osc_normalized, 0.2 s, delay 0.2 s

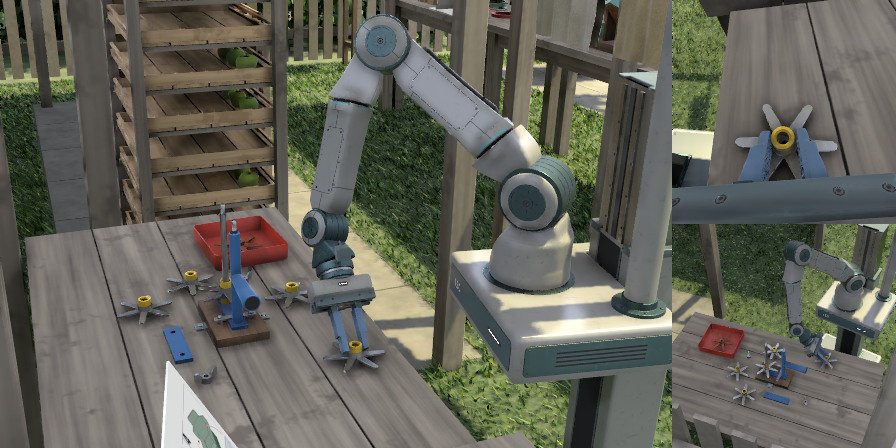R 396 46 30, -12 69 -71, 99 17 0, 26. Camera 668 1321 791, -17 -91 -38, -98 18 1

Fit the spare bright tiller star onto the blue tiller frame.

[0.014, -0.010, 0.129, 0.000, 0.002, -0.022, 0.69]
